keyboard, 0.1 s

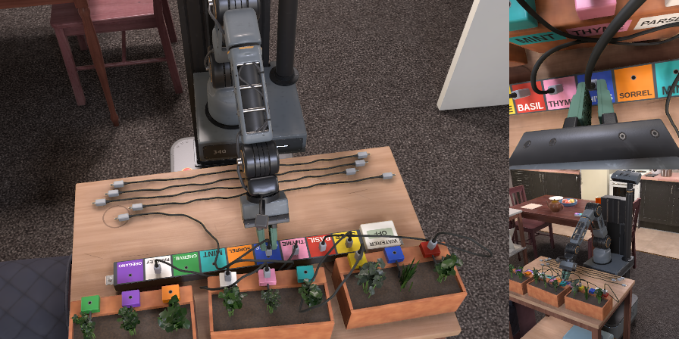R 28 1062 628, 9 84 -54, -99 1 -16, 12. Base. Camera 1886, 0 79 61, 100 0 0

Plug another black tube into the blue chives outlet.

> f3 x12
